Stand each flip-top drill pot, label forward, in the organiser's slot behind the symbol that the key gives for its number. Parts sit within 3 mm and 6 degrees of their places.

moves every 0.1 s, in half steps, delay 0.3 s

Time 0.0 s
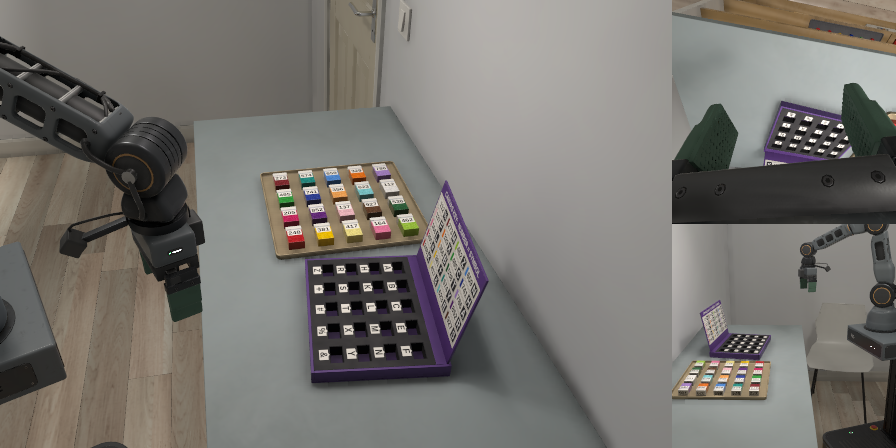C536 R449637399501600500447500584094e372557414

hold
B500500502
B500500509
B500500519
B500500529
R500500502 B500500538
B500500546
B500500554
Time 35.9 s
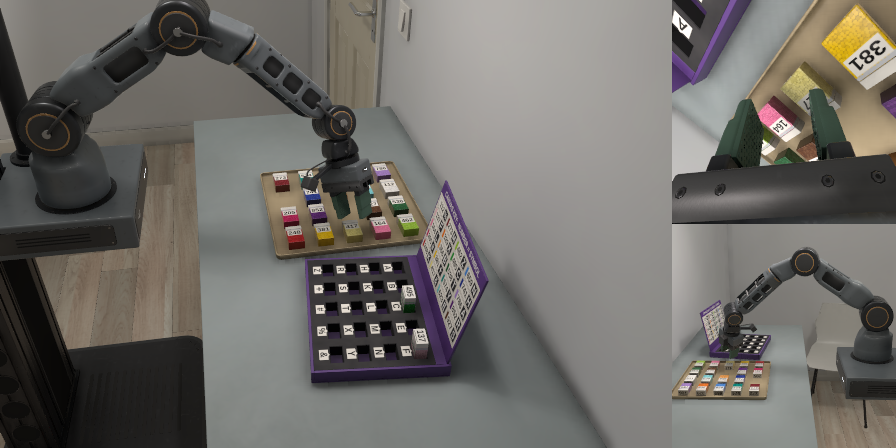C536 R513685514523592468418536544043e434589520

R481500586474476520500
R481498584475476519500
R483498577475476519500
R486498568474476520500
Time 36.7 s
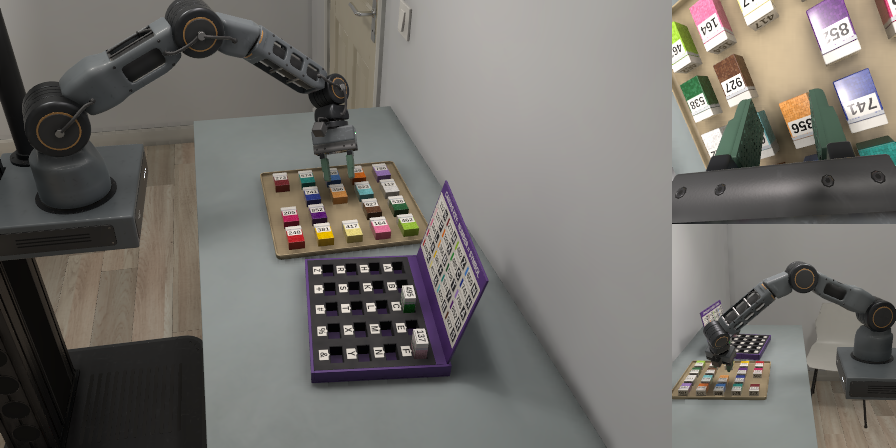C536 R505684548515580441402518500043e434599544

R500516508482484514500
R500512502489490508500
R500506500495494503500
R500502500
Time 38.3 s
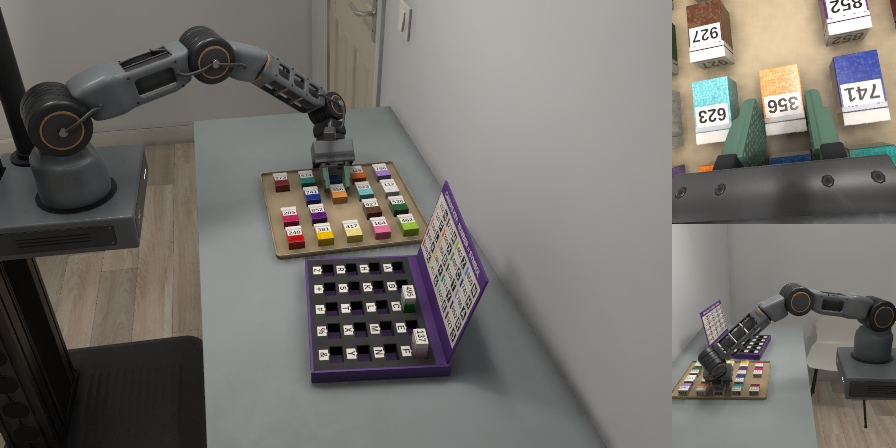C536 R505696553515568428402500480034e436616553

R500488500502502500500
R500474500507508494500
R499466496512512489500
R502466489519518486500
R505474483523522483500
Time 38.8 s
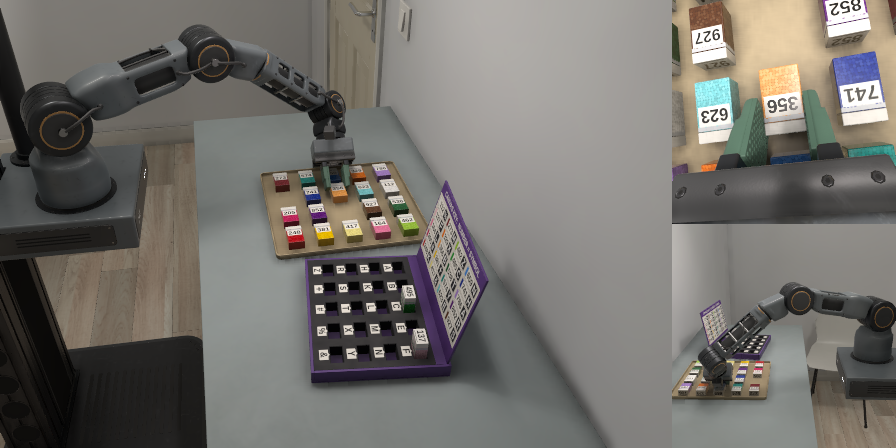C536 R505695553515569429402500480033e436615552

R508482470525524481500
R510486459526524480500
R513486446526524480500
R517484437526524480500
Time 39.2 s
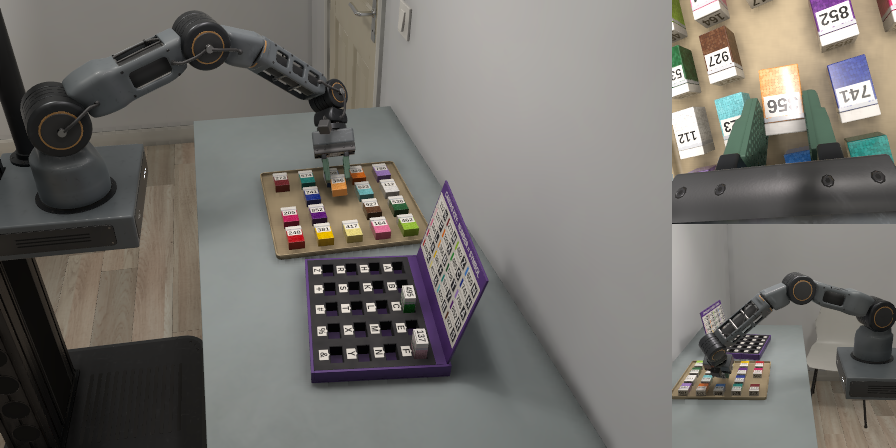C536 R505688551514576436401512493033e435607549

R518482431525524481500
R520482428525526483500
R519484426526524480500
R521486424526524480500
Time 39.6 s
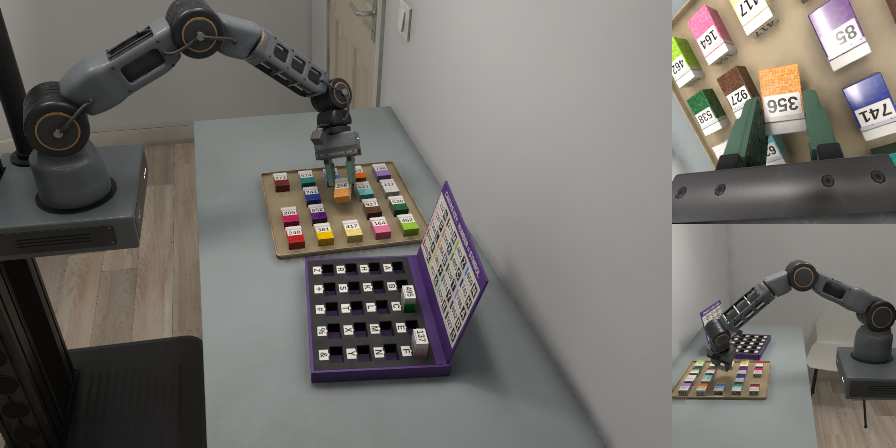C536 R508685541515585449404525514033e435597540

R519486425526524480500
R521488426525524481500
R521490426525524481500
R521490424525524481500
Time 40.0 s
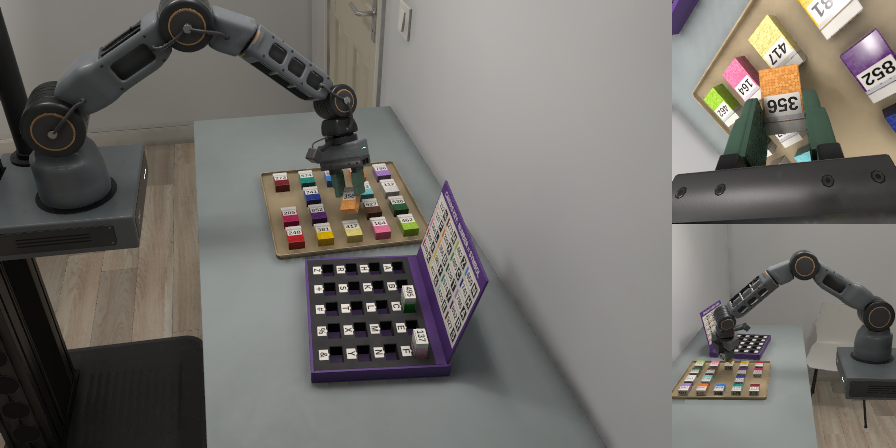C536 R512682525520591463413533536033e434590528

R521492424525524481500
R521494424526524480500
R521494426526524480500
R521496424524524479500
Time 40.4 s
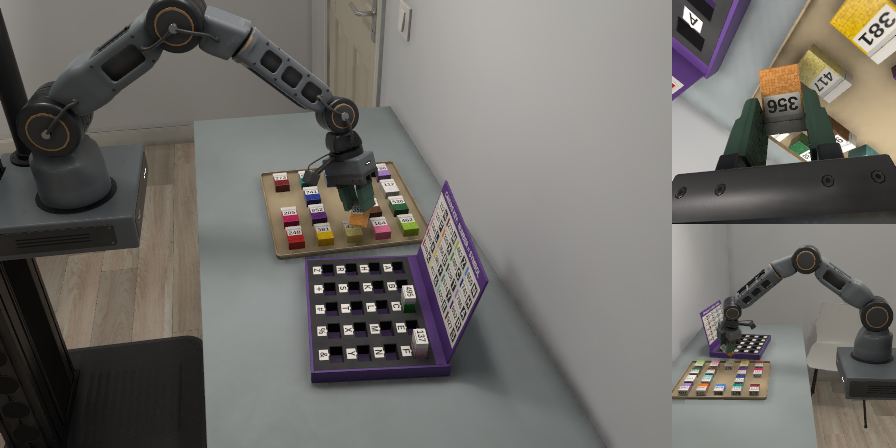C536 R517680509527593476426536557033e433587517

R521498424525524481500
R521500424526524480500
R521500426526524480500
R520500428525526481500
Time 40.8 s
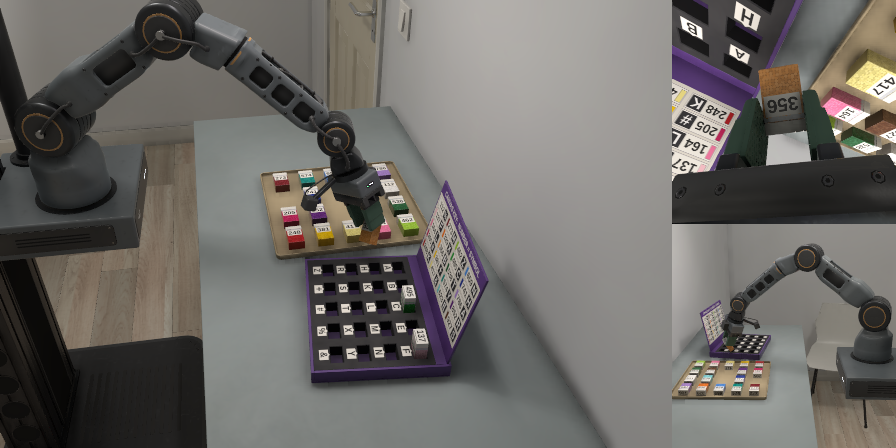C536 R521679494538592488443533575033e432587507

R519502437525526481500
R517502445526524478500
R516504458526524478500
R518506468525524481500
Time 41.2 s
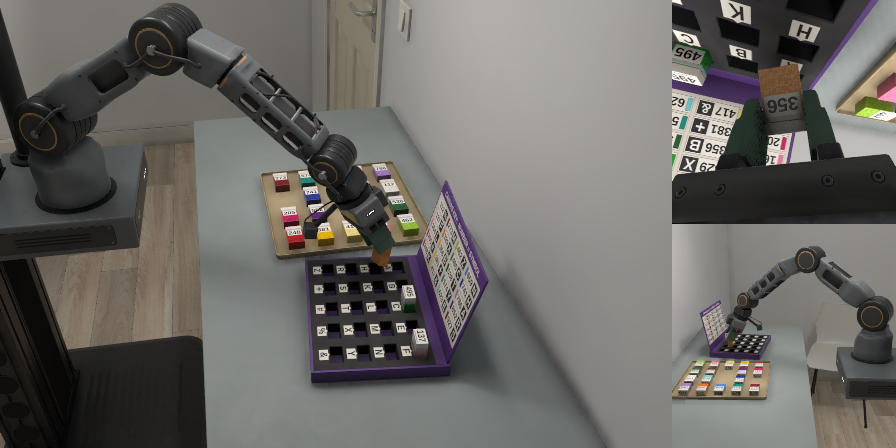C536 R526679478549587497462524589033e433590497

R520512479523522483500
R520516490521520483500
R514512497514514489500
R508506500507508494500
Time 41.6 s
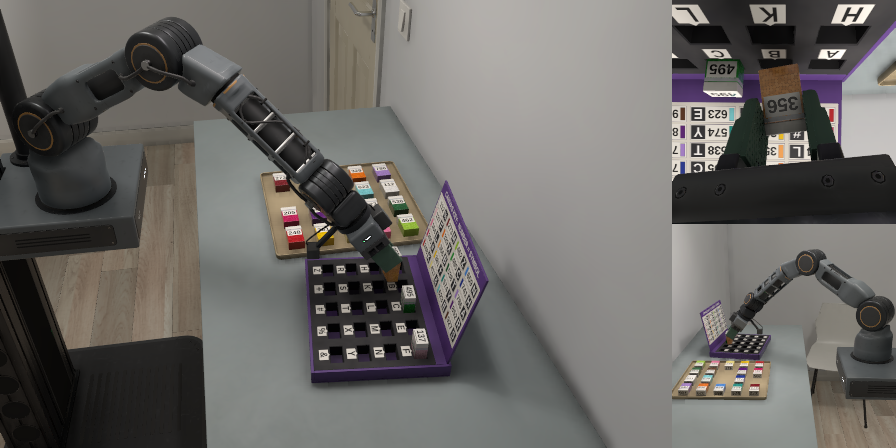C536 R529680468561579503481511598033e433593491

R504502499
hold
R500500500
hold
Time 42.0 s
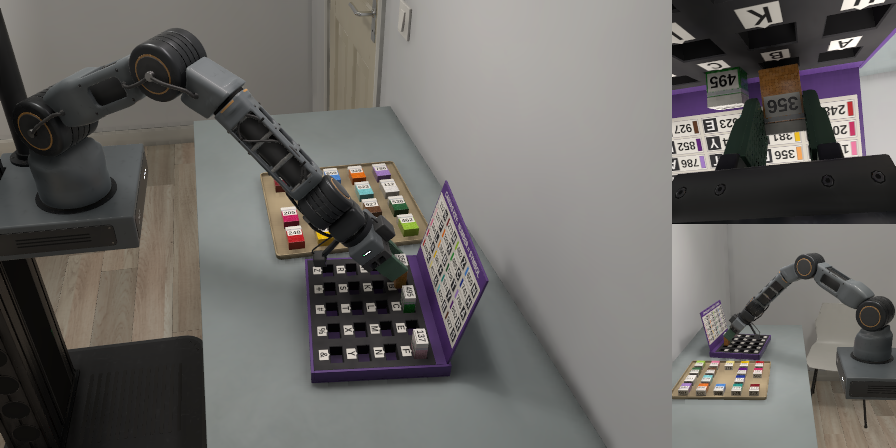C536 R532682467568573505492501600033e434597489

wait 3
R502500500502500500500
R506502501502500498500
R508506500502500498500
R506506501
R504508501
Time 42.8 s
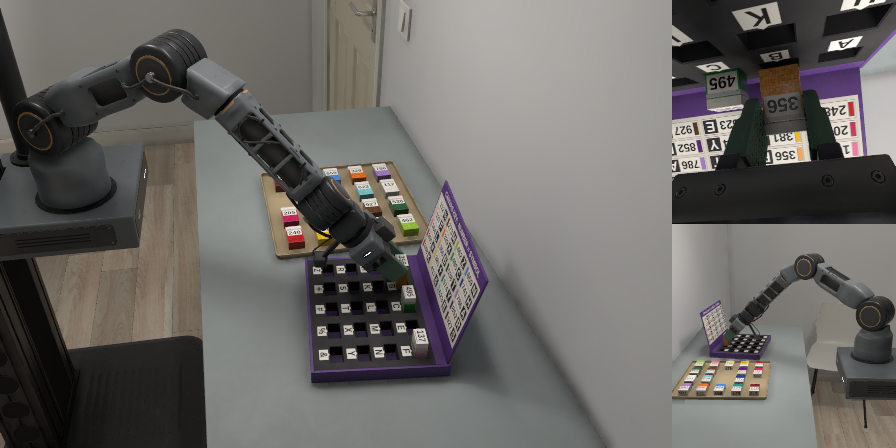C536 R533682467568573505492501600033e435597489

R502510500
R500512500
R500510500
R500510500
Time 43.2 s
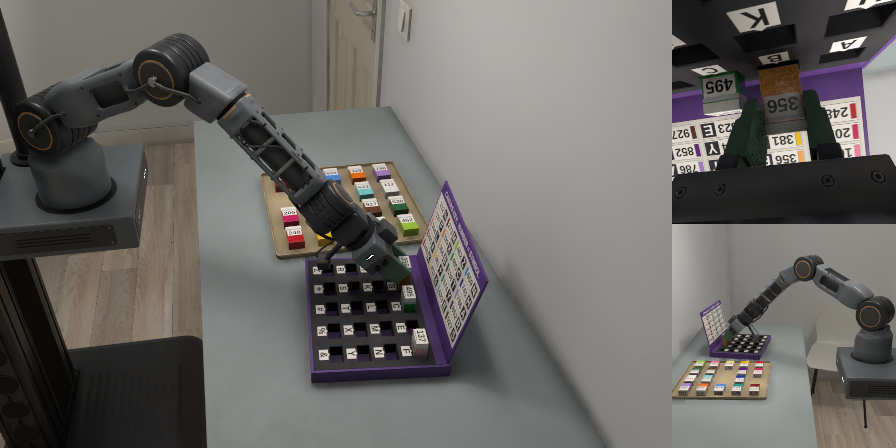C536 R534684467569573505492500600033e435599489

R500512500
R500512500
R500512500
R500512500
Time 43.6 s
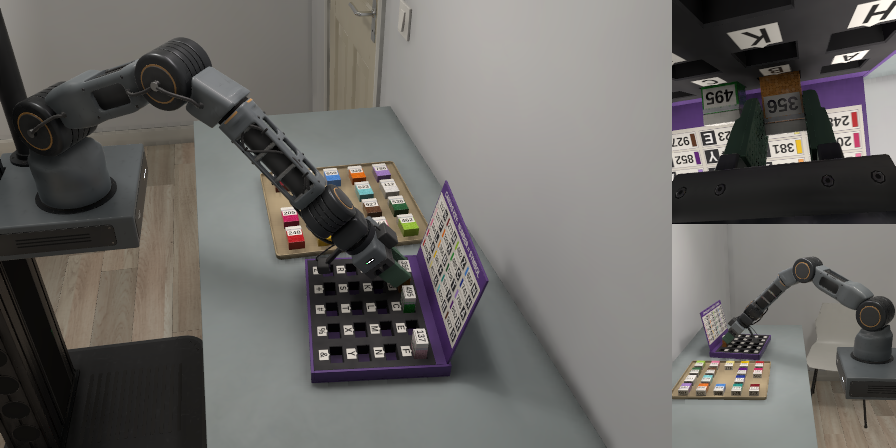C536 R534686467569573506492500600033e436600488

R500512500
hold
hold
R498500500502500500510
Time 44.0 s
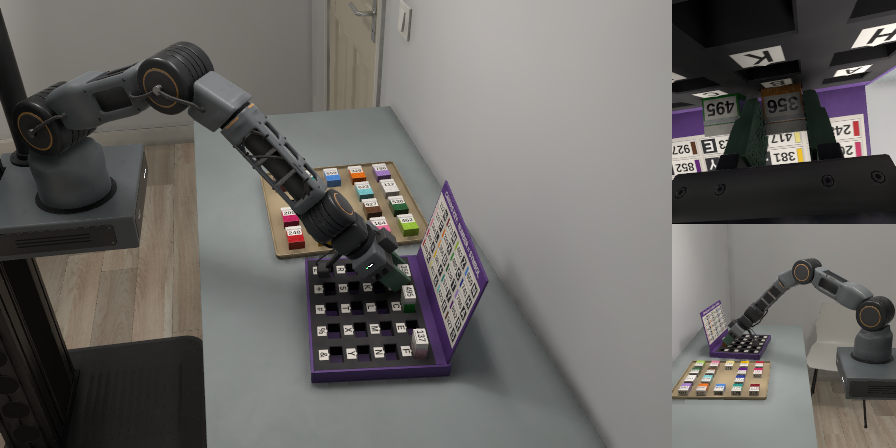C536 R534689467569573505492500600033e437602488

hold
hold
hold
hold
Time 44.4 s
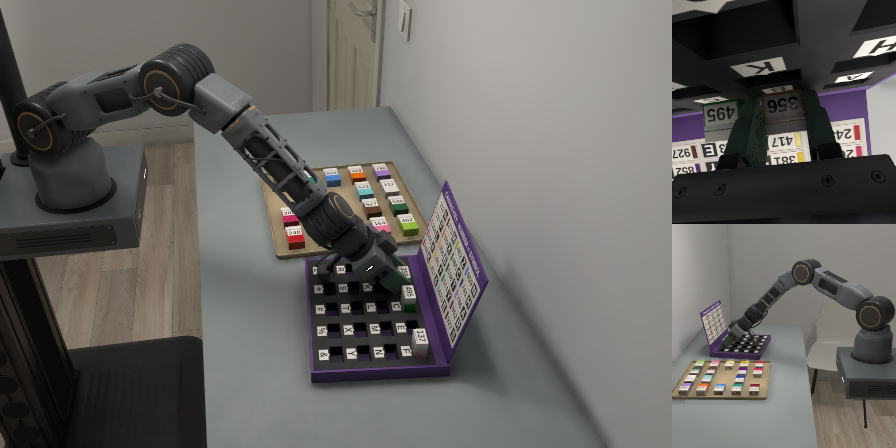C536 R534690467569572506492500600033e437602488

hold
hold
R498498500498500500500
R494494499498498500500
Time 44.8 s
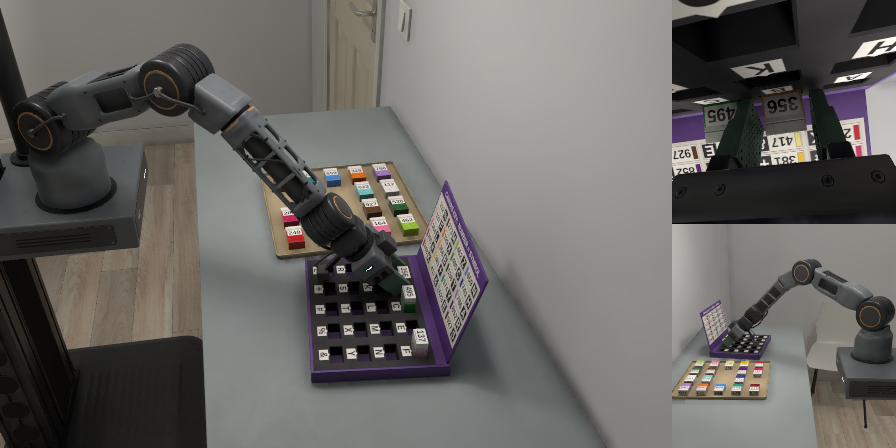C536 R534690467569572506492499600043e437602488

R482484500495494503500
R471476500489490508500
R471478508482484514500
R477484517477478517500
R487494527475474519500
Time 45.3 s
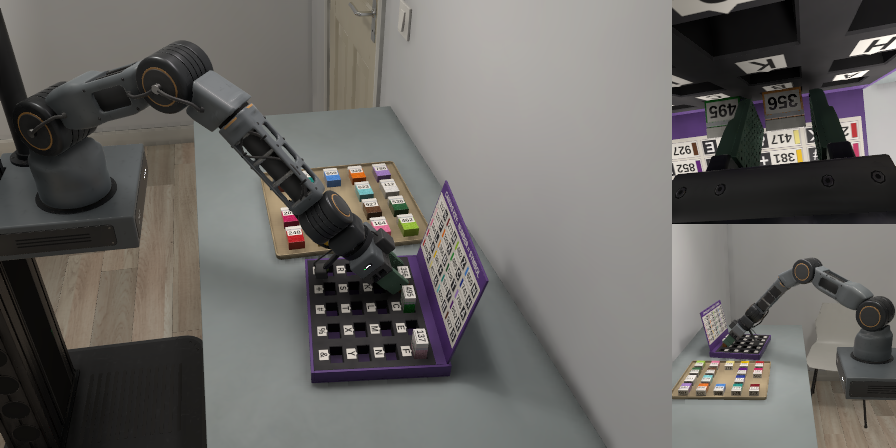C536 R532688467568573506490501599043e436600488

R492498539474474520500
R494502550474476520500
R494502560474476520500
R494502567474474520500
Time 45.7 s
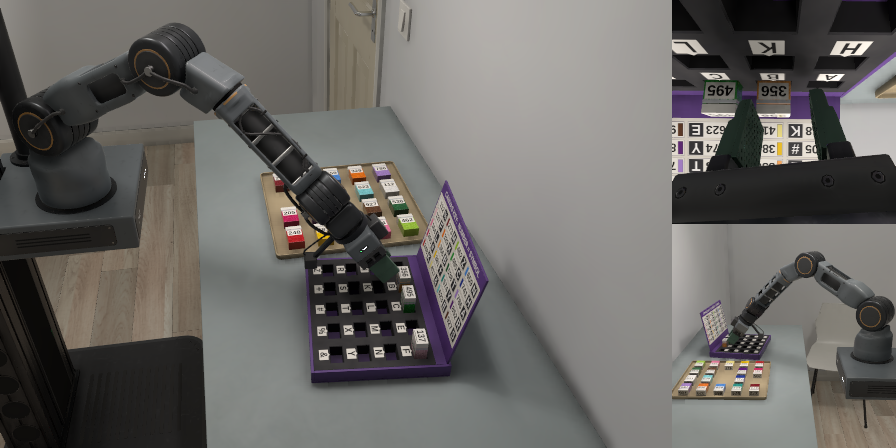C536 R527685470559581503475514596043e434595491

R494502571474474520500
R493502573474474520500
R493500573475476519500
R493500573475476519500
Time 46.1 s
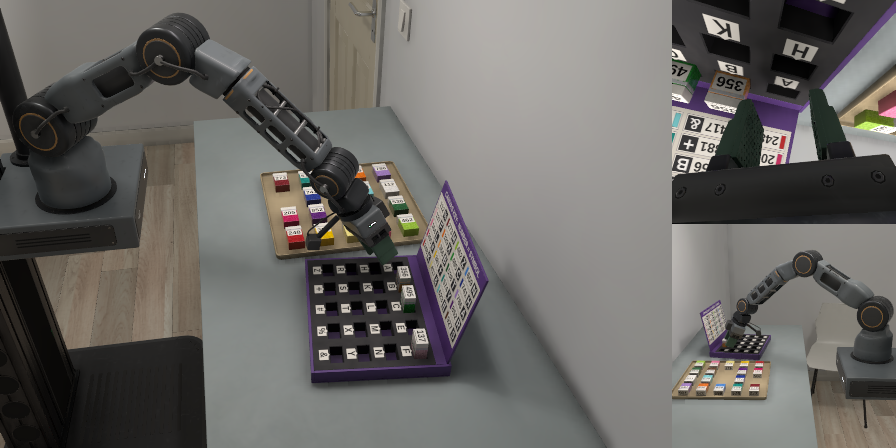C536 R526685482547588497456527585043e435593499

R495500573474474520500
R495502573473474518500
R494500571475476517500
R494498571475476519500
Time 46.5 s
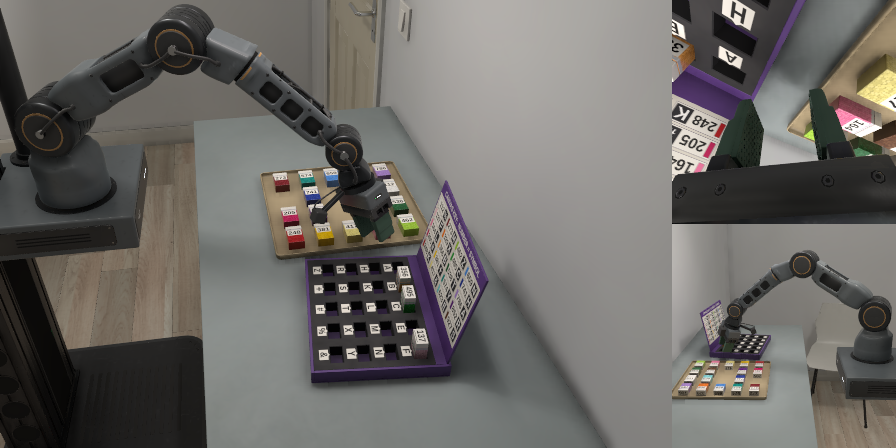C536 R525685498535593487437534570043e437593509

R495500573474476520500
R495500573474474520500
R495500573475474519500
R494500571475476519500
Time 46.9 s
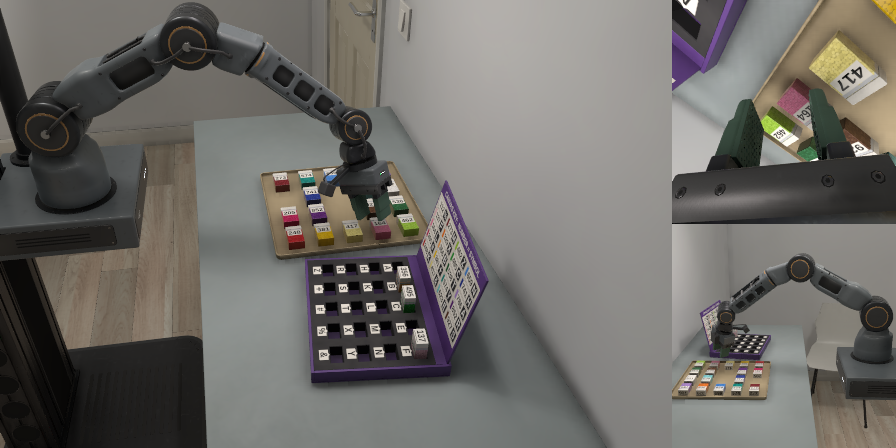C536 R523685513526593475421536550043e438595519

R494500571475476519500
R496498570475474519500
R496498568474474520500
R497498562473476518500
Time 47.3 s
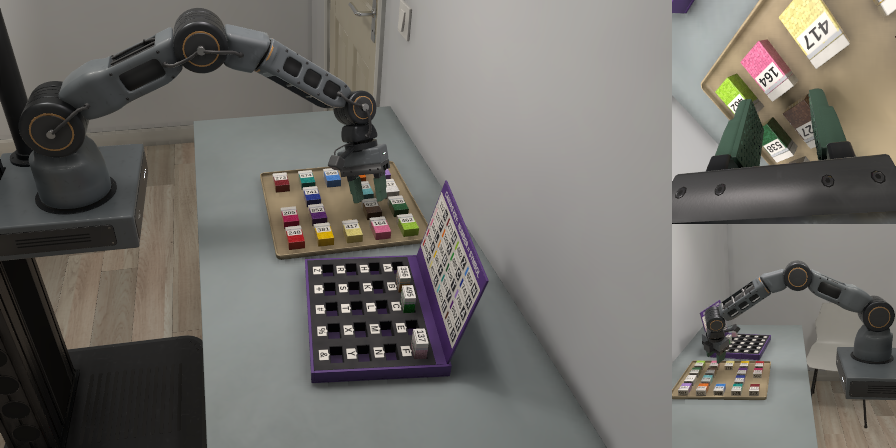C536 R522685528519590461409531528043e440601530

R497500554475476517500
R498500541475476519500
R498504531475476519500
R500510520477476517500
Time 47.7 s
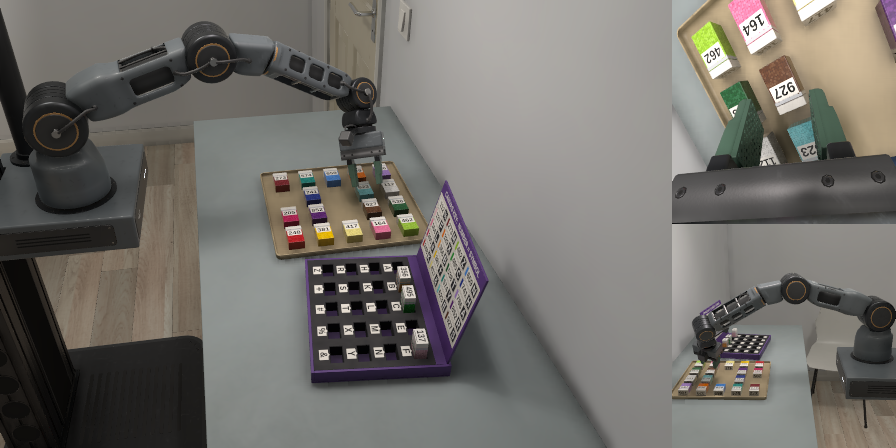C536 R521685542515584448402521506043e441611540

R500516510479478515500
R501514504484486512500
R500510500491492506500
hold
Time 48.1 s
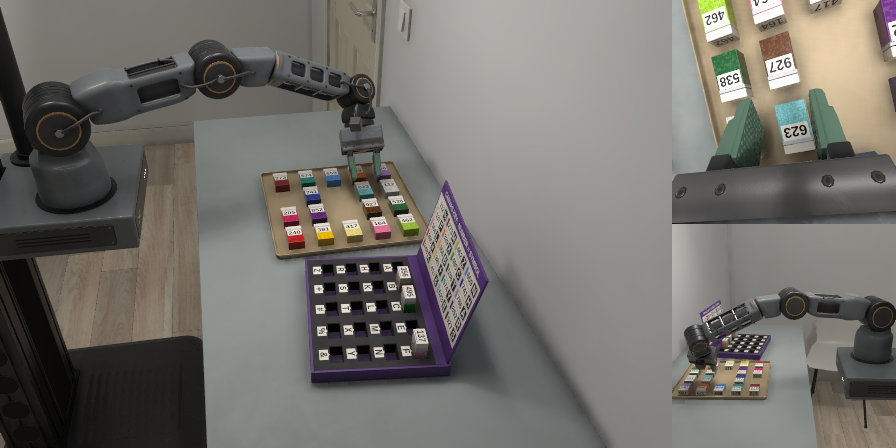C536 R521685549515576436401507486043e441623547

R500502500
hold
hold
R500516498
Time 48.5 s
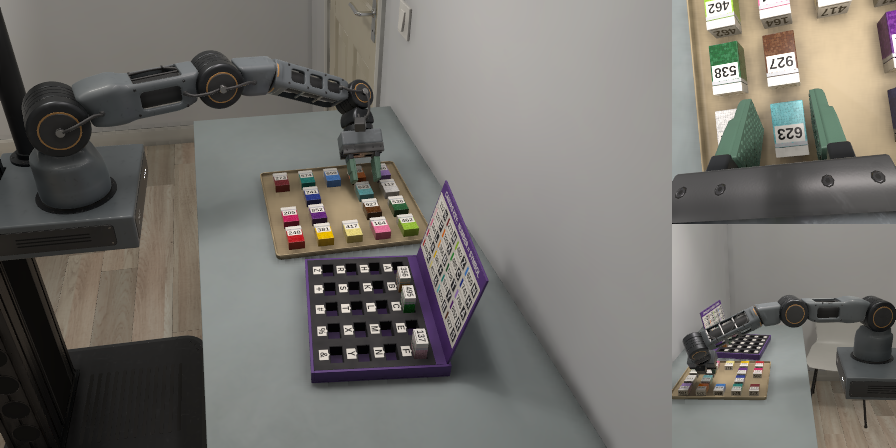C536 R521688550516571431402500478043e441627548

R500534498498502502500
R502540498
R500532500500502500486
R500518500
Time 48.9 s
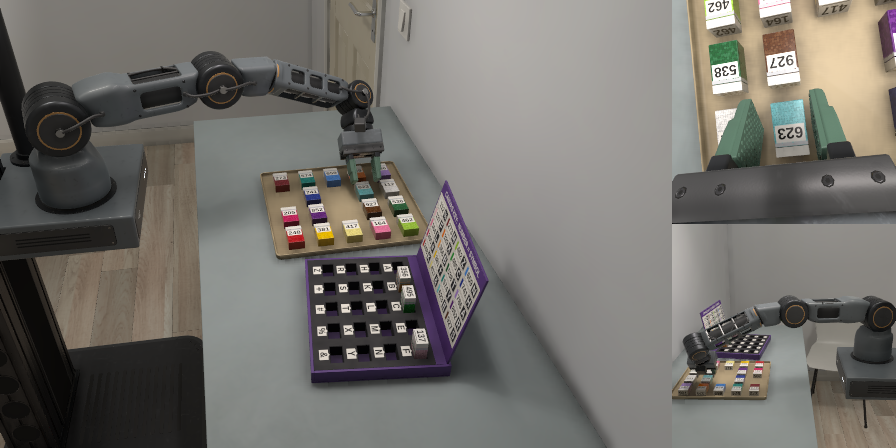C536 R521689550516571432402501478043e441629548

R500508500
R500504500
hold
hold
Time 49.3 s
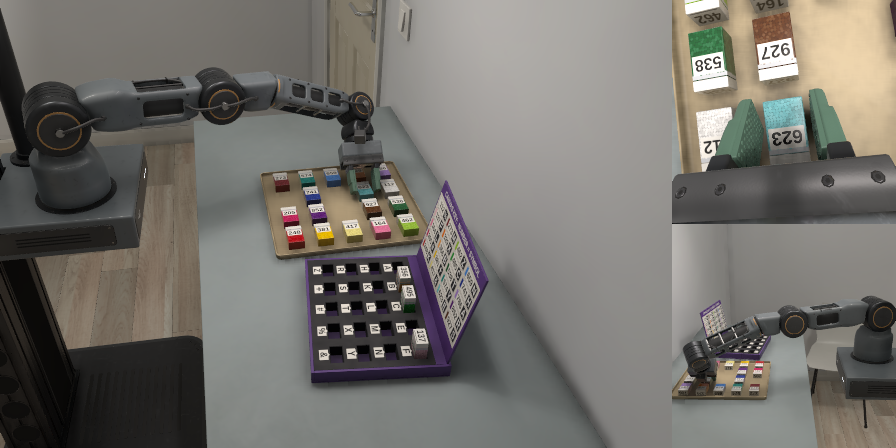C536 R521695550514571431402500480043e441637548

R500496500
R500492500
R498486498
R495486497500498500500
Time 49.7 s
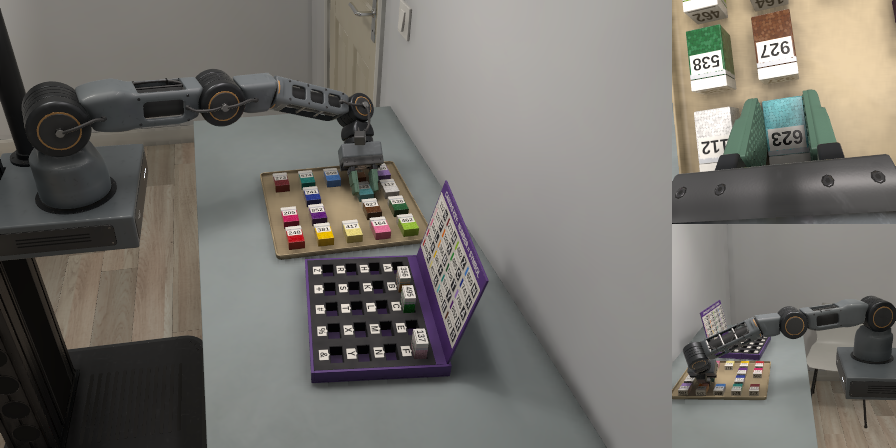C536 R521696550514571431402500480034e441638548

R491490496
R485498495
R483508497
R487514497
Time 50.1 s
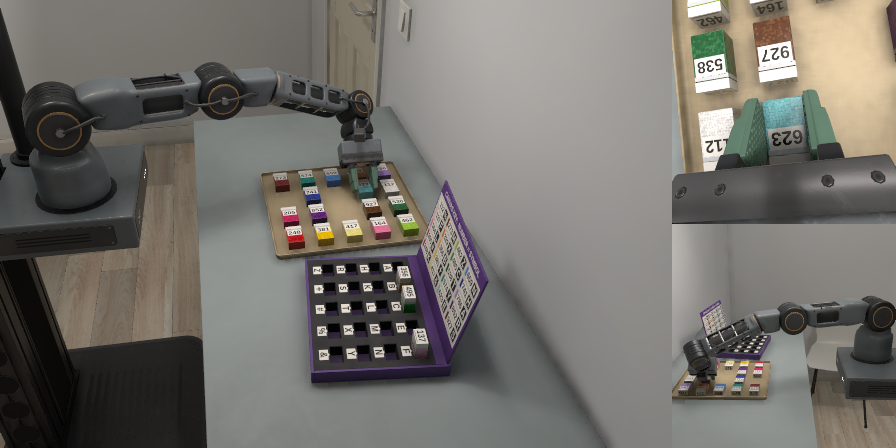C536 R521694550515571431402500479034e441633548

R493514497
R498508498500498500510
hold
hold
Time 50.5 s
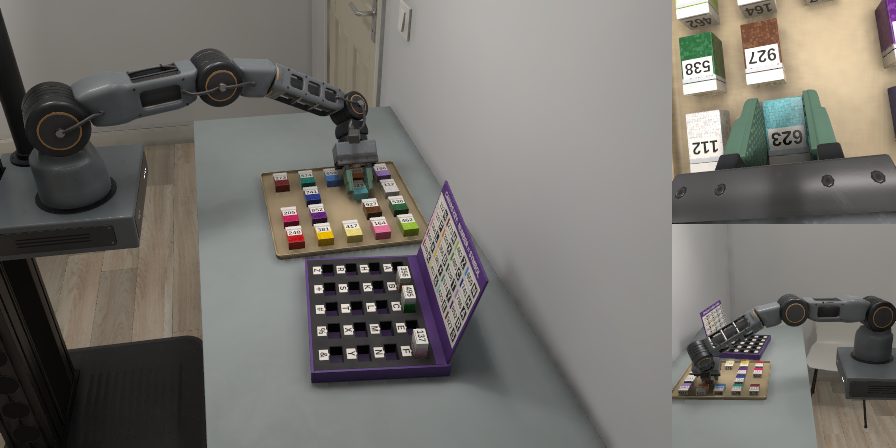C536 R518695549515571431402500479034e440627548

hold
hold
R500500500
hold
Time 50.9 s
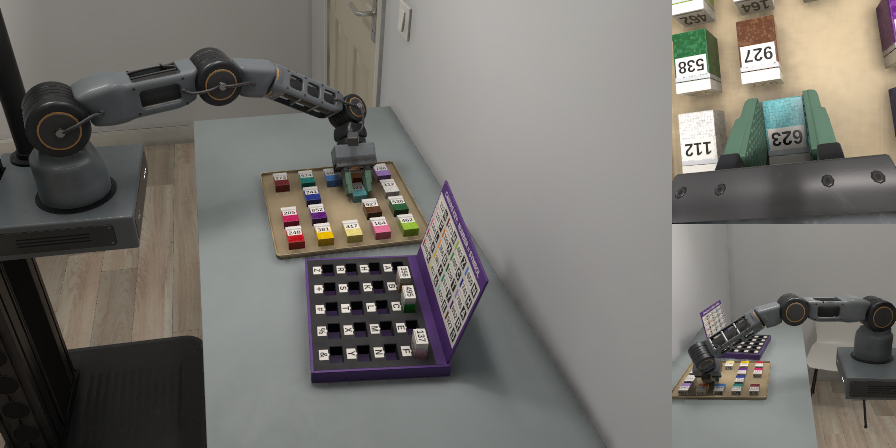C536 R517696549516571431402500478035e440626548

R498500502498500500500
R499500506
R497498515498500500500
R494498522498500498500
R493498526496500499500
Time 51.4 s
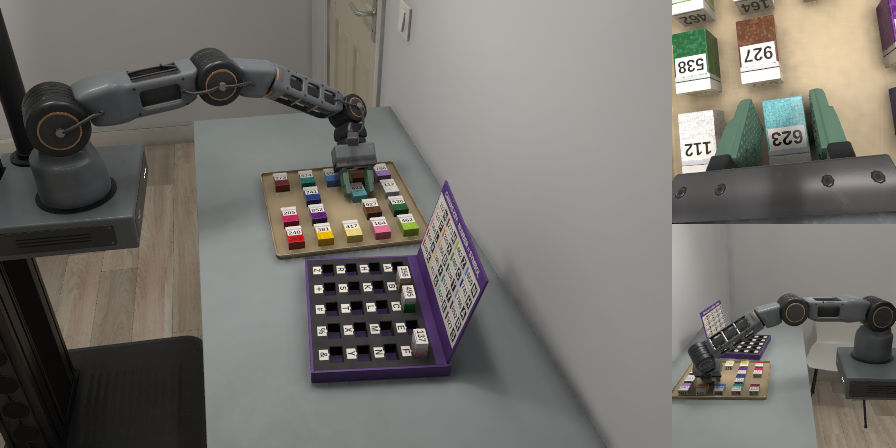C536 R517696549516571431402500478044e440626549

R495498524
R497498517498500500500
R498500509498500500486
hold
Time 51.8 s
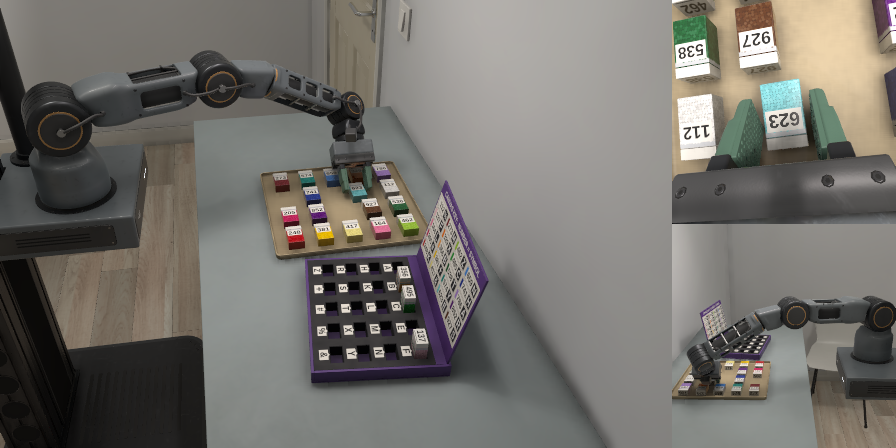C536 R516695553516569430402500478044e440629551

R500502500
R500502500
hold
hold
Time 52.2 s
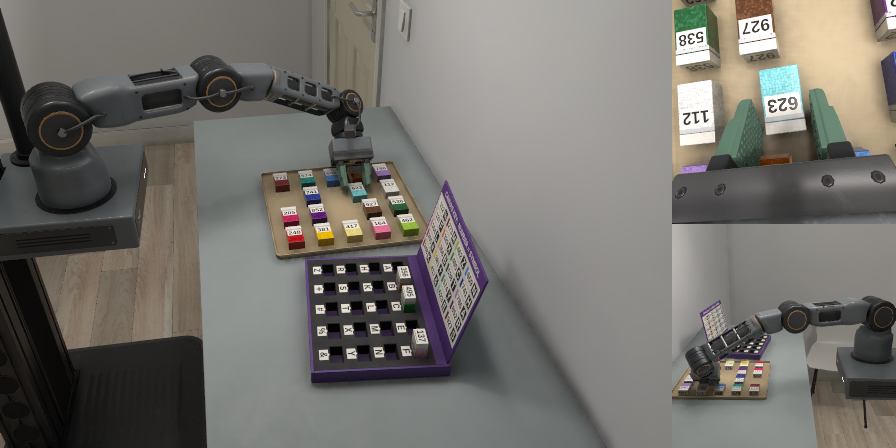C536 R516695555516568429402499478043e439632552

R500496500502502498500
R500490500
R502474498507508494500
R501464494514514491500
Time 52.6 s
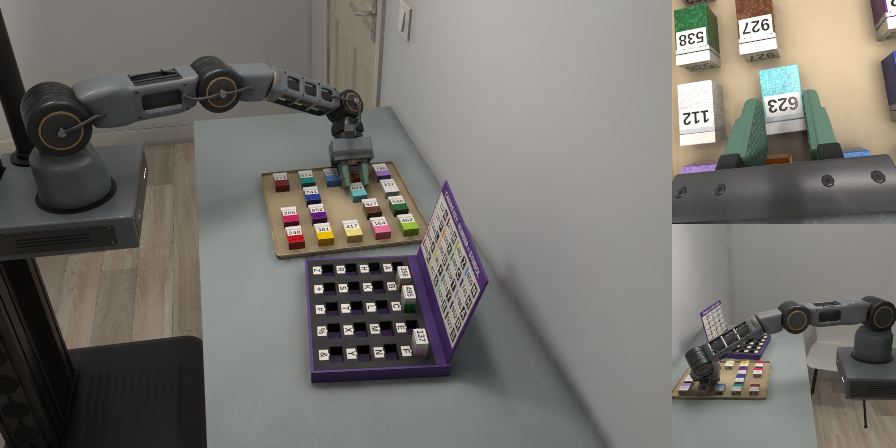C536 R516695555516568429402500478033e439632552

R501464485521518485500
R501474477525522481500
R504480460526524480500
R507482443526526480500
